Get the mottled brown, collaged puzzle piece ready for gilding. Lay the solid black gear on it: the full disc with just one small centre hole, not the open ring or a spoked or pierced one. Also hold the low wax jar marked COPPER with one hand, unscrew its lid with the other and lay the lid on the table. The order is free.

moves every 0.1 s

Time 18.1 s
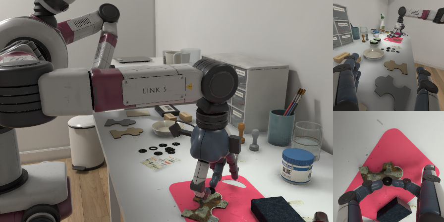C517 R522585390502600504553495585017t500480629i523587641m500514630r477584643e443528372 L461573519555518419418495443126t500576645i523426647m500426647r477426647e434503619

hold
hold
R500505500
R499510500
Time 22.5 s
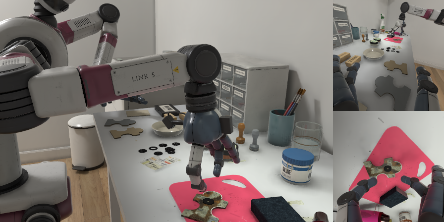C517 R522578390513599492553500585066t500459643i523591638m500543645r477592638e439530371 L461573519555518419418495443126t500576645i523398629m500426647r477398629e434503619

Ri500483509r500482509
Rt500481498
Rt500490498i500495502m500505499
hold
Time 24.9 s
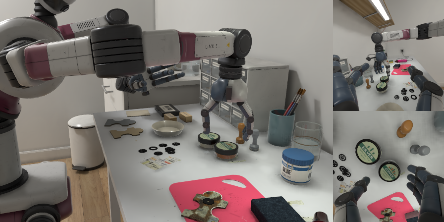C517 R541574448499600500598501479087t500447645i523551647m500552647r477551647e477516401 L493547495552475418421522443090t500555645i523398629m500447647r477398629e448509600

hold
R500507499t500504500i500496500m500496500r500496500
R500514498t500506500
R501520498t500505500i500495500m500495500r500496500
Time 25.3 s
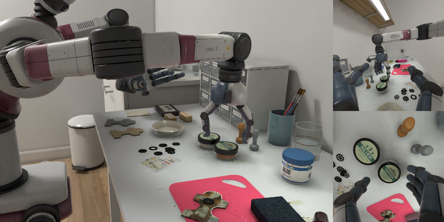C517 R541577448499600500598501479083t500449645i523549647m500549647r477549647e477517401 L493547495552475418421522443090t500555645i523398629m500447647r477398629e448509600

R501520498i500499500m500499500r500499500
R500516499t500510500i500496500m500495500r500496500
R500510500t500499500i500499500m500499500r500499500
R500505500t500506500i500494500m500495500r500495500
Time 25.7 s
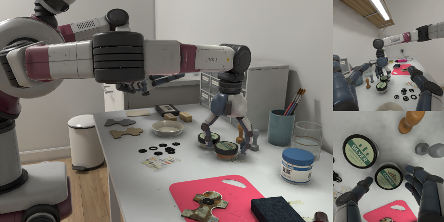C517 R541584447499600500598501479073t500455645i523546647m500546647r477546647e478519401 L493547495552475418421522443090t500555645i523398629m500447647r477398629e448509600

Rt500497500i500501500m500501500r500501500
Ri500501500r500501500
Rt500501500i500496500m500496500r500496500
Rt500504500i500495500
hold
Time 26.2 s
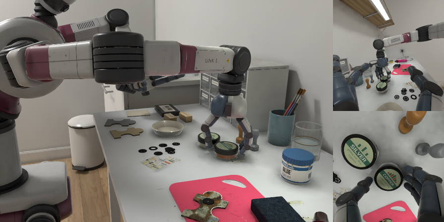C517 R541584447499600500598501479073t500454645i523544647m500544647r477544647e478519401 L493547495552475418421522443090t500555645i523398629m500447647r477398629e448509600

Rt500505500i500495500m500495500r500495500
Rt500505500i500495500m500495500r500495500
Rt500505500i500495500m500495500r500495500
Rt500499500i500495500m500500499r500495500
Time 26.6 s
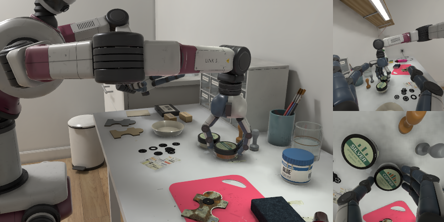C517 R541584447499600500598501479064t500458645i523537647m500540647r477538647e477519401 L493547495552475418421522443090t500555645i523398629m500447647r477398629e448509600

Rt500499500i500495500r500495500
Ri500495500r500495500
Ri500495500r500495500
Ri500495500m500500501r500495500
Rt500501500i500499500m500499501r500499500
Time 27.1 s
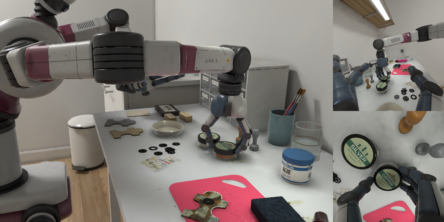C517 R541584447499600500598501479066t500456645i523531647m500540646r477532647e477519401 L493547495552475418421522443090t500555645i523398629m500447647r477398629e448509600

Rt500511499i500496499m500495500r500496499
Rt500521497i500492498m500490499r500492498
Rt500527494i500488497m500487498r500488497
Rt500525495i500487497
Rt500525494i500485497m500485498r500486497
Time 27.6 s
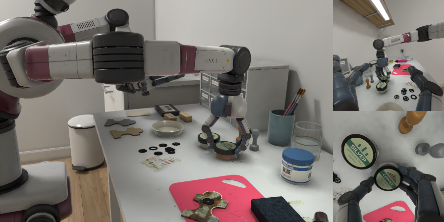C517 R541584447499600500598501479061t500460645i523531647m500538646r477531647e477519401 L493547495552475418421522443090t500555645i523398629m500447647r477398629e448509600

hold
hold
R500494500t500527493i500484496m500484497r500485496 L502500497t500495500m500504500
R500487500t500528493e499499499 L505502492
R500476500500503499500e499497499 L509504485
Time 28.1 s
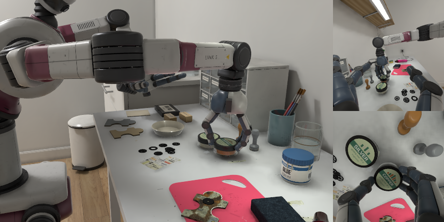C517 R541582447500600500598500479061t500460645i523531647m500538646r477531646e477519401 L494548493552475418421522443084t500552645i523398629m500450647r477398629e449509598

R499467500500507499500m500484498e496489498 L512506480t500497500i500501501m500504500r500501501
R497458501501515497500e494485496 L514507478t500489500i500504504m500516499r500504504
R493454501501522495500e490484492 L515507478t500501500i500499500m500503500r500499500
R486454502502528493500e487485488 L515507477t500491500i500503503m500514499r500503503
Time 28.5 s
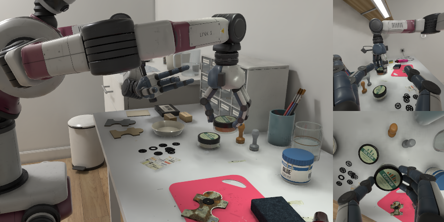C517 R539562448506600501589495454060t500460645i523531647m500538646r477531646e475513399 L501551483551475418421522443070t500547645i523399630m500459647r477399630e453513590

R478455504503531493500e484487485 L514507477500500500500t500504500i500498498m500492500r500498498
R470462505504533493500e483492483 L514507478
R464470506504534493500 L515507478
R463480506505532493500 L515507477
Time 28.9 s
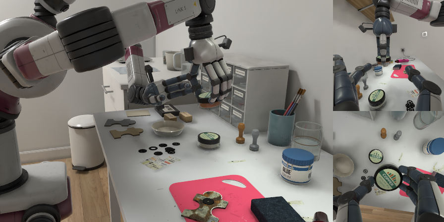C517 R526547450519598501556490418060t500460645i523531647m500538647r477531646e467509392 L507554473551474418420522444078t500549645i523399631m500453647r477399631e456518580

R467486506507530493500e486507486 L514506478
R476493504507526494500e491509490 L510505483
R486497503506521496500e494505493 L508504489
R492498502503513498500 L509498487
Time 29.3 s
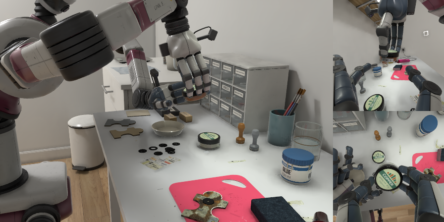C517 R517544452528596501523495403060t500460645i523531647m500538647r477531646e462511386 L511555466551475418420522444080t500550645i523399631m500452647r477399631e457522573

L511495481t500497500i500498498m500503500r500498498
L514494479t500495500i500499499m500508500r500499499
L513493480t500497500i500498498m500502500r500498498
L510494483t500494500i500499499m500509500r500499499e500507488
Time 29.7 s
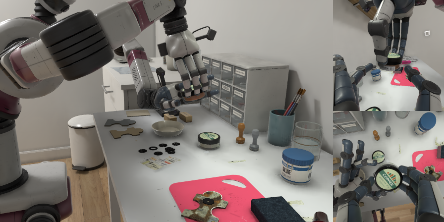C517 R517544452528596501521494402060t500460645i523531647m500538647r477531646e462511386 L517552457551474418420522444072t500546645i523400632m500457647r477400632e457523565

L508496487t500500499i500496497m500498500r500496497e500512495
L506498492e500512499
L504498496t500499500i500497498m500504500r500497498e500508501
Lt500495500m500505500e500504501
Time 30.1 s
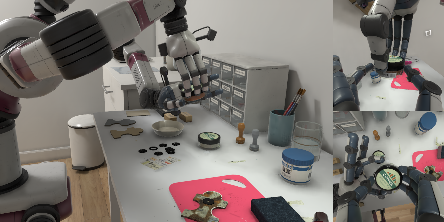C517 R517544452527596501521494402060t500460645i523531647m500538647r477531646e462511386 L519552454551475418421522444069t500545645i523397629m500459647r477397629e458528564

hold
L500501500t500495500m500505500
Lt500501500m500505500
Lt500496500m500507499
Lt500484498i500502501m500522495r500502501
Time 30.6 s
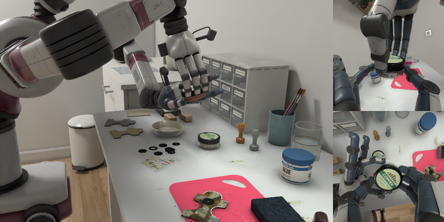C517 R517545452527596501521494402060t500460645i523531647m500538647r477531646e462511386 L519552454551475418421522443063t500543645i523398630m500462647r477398630e457528564

Lt500473494i500505504m500536488r500505504
Lt500471493i500507506m500540486r500507506
L500500500t500470492i500506504m500541485r500506504
Li500504503m500542485r500504503
Li500503502r500503502
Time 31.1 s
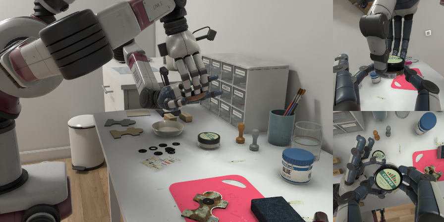C517 R517545452527596501521495402060t500460645i523531647m500538647r477531646e462511386 L519552454551475418421522443058t500540645i523408638m500464646r477408638e457528564

Li500505503r500505503
R500500499500499500500 Li500503502r500503502
R500500499498493500500 Li500503502r500503502
R500499500496485500500 Li500504502r500504502
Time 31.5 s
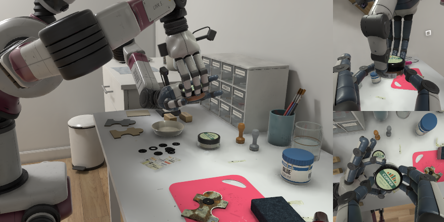C517 R517545452527596501525494403060t500460645i523531647m500538647r477530646e462511386 L519552454551475418421522443058t500540645i523412640m500464646r477412640e457528564

R500499500492471500500 Lt500471493i500502501r500502501
R500499500488457500500e501503500 Li500502501r500502501
R500499499486450499500 Li500503501r500503501
R500499500485448499500
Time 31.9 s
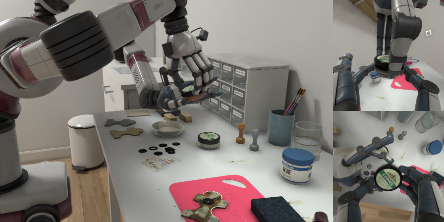C517 R517545452527596501572481433060t500460645i523531647m500538647r477530646e462512386 L519552454552475418421522443058t500540645i523416642m500464646r477416642e458528564

R499499500485447499500
R499499500485447500500 Li500504502r500504502
R500500499485448500500
R500499500485448500500e501502501
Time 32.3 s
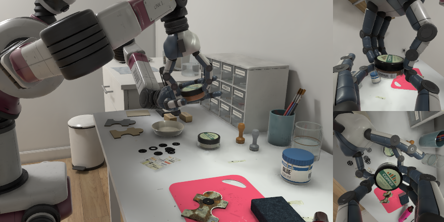C517 R517544452526596501596474508060t500460645i523531647m500538647r477530646e462511387 L519552454551475418421522443058t500540645i523420644m500464646r477420644e458528564

R500499500485447499500
R500499500485447499500
R500500499485448500500
R500499500485448500500
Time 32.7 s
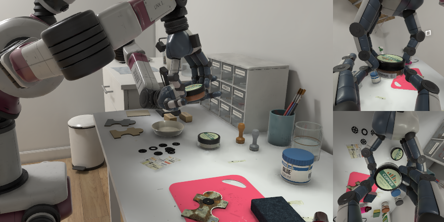C517 R517544452527596500561483578060t500460645i523531647m500538647r477531646e463511387 L519552454551475418421522443058t500540645i523421645m500464646r477421645e457528564

R499499500485448499500e501502501
R499499499485448499500
R500499499484447500500
R500499500484447500500
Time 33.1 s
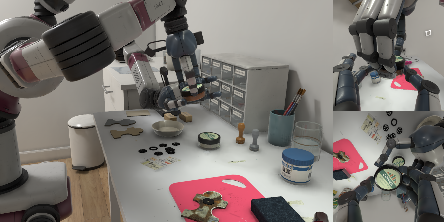C517 R517544452527596500488504599060t500460645i523531647m500538647r477531646e463512387 L519552454551475418421522443058t500540645i523421645m500464646r477421645e458528564

R499499500485448499500
R499499499485448499500e500502500
R500498499485448499500
R500498500485448500500
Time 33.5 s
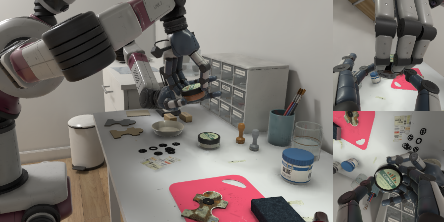C517 R517544452528596500423522560060t500460645i523531647m500538647r477531646e463512387 L519552454551475418421522443058t500540645i523421645m500464646r477421645e458528564

R499498499485448499500
R499498499485447499500
R500498499485447499500e501503501
R500498500485449499500
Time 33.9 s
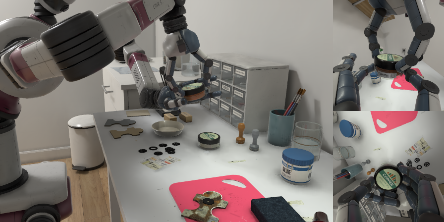C517 R517543452528596500405527483060t500460645i523531647m500538647r477531646e463512387 L519551454551475418421523443058t500540645i523421645m500464646r477421645e458528564

R499498500488459499500
R499499500492470500500
R499498500496484500500
R499497500
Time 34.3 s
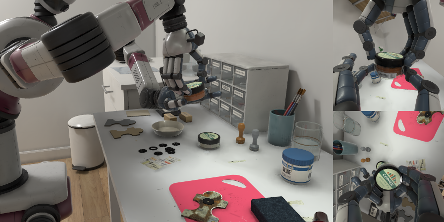C517 R517543452528596501424523439060t500460645i523531647m500538647r477531646e463512387 L519552454551475418421522443058t500540645i523421645m500464646r477421645e458528564

hold
R500499500500500500500
hold
hold
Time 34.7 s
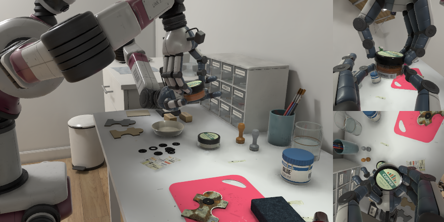C517 R517542452528596501424523439060t500460645i523531647m500538647r477531646e463512387 L519552454551475418421522443058t500540645i523421645m500464646r477421645e458528564

R498494500
R495488496
R490487483500503502500
R486490468501506503500
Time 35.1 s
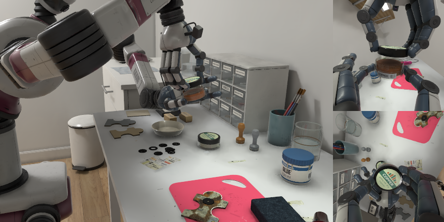C517 R514538449527596500423522440060t500460645i523531647m500538647r477531646e461512385 L519552454551475418421522443058t500540645i523421645m500464646r477421645e458528564

R485499456502509505500
R485511451502511506500
R487523454502512508500
R490533460502513508500
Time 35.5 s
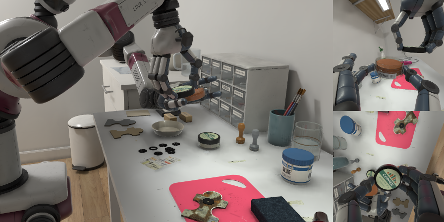C517 R508542430519598501413517453060t500460645i523531647m500538647r477531646e449520376 L519552454551475418421522443058t500540645i523421645m500464646r477421645e458528564

R493543471501513508500
R496550482501513508500
R498554492501513507500
R500554497500512506500
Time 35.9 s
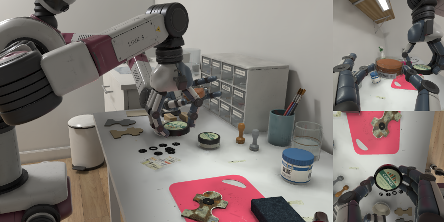C517 R505563421508600501404508471060t500460645i523531647m500538647r477531646e442527372 L519552454551475418421522443058t500540645i523421645m500464646r477421645e458528564

R500549499500511506500
R500544500500509505500
R500536500
R500528500
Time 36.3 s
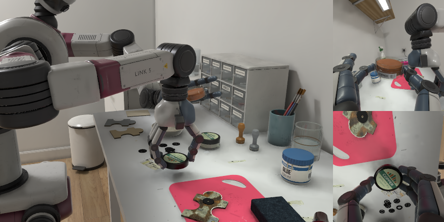C517 R505582421501600500401500483060t500460645i523531647m500538647r477531646e442529372 L519552454551475418421522443058t500540645i523421645m500464646r477421645e458528564

R500518501i500483496m500484497r500486497
R500511500500500500500t500521496i500487497m500488498r500489498
R500505500t500507499i500496499m500496499r500496499
Rt500499500i500501500m500501500r500501500
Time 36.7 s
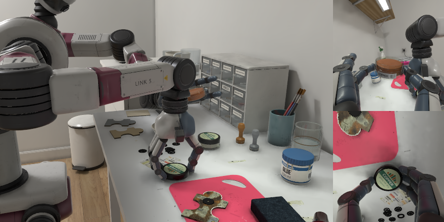C517 R505588421501600500401500483061t500460645i523531647m500538646r477531646e442529372 L519552454551475418421522443058t500540645i523421645m500464646r477421645e458528564

Rt500498500i500502500m500502500r500502500
Rt500497500i500503500m500503500r500503500
Rt500497500i500504500m500504500r500504500
Rt500495500i500512500m500505500r500511500
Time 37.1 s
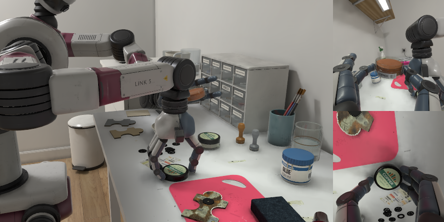C517 R505588421501600500401501483069t500456645i523535647m500542646r477535646e442529372 L519552454551475418421522443058t500540645i523421645m500464646r477421645e458528564

Rt500497500i500509500m500502500r500509500
Rt500500501
Rt500501500m500499500
hold
hold
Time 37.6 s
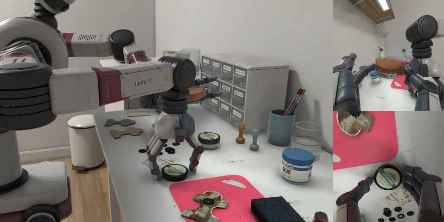C517 R505588421501600500401501483071t500455645i523543647m500543646r477543646e442529372 L519552454551475418421522443058t500540645i523421645m500464646r477421645e458528564

R500492500t500496500i500504500m500503500r500505500
R500481500500501500500t500496500
R500464500500507498500
R500449500500513497500m500502500r500501500
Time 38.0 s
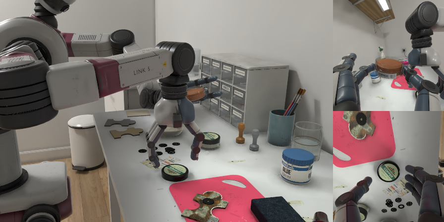C517 R505577421503600500401503490077t500452645i523546647m500546647r477547646e442529372 L519552454551475418421522443058t500540645i523421645m500464646r477421645e458528564

R500442501501519496500
R500442501501523495500
R500442502502527494500
R501442507503529493500
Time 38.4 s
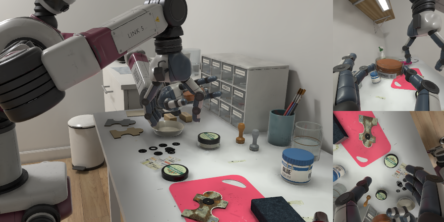C517 R505552422511599500404511526078t500451645i523547647m500547647r477547646e444525373 L519552454551475418421522443058t500540645i523421645m500464646r477421645e458528564

R504447518503530493500
R508454529504530494500e526479516 Le500501500
R511468542505528494500
R514483550506527494500
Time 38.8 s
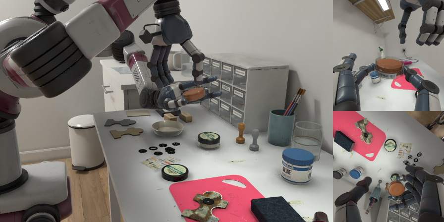C517 R509535433520598500422516560078t500451645i523547647m500547647r477547646e453516379 L519552454551475418421522443058t500540645i523421645m500464646r477421645e458528564

R516497551506524494500
R517509546506520495500
R513516529504513496500
R509517511502507498500t500504500i500496500m500496500r500496500
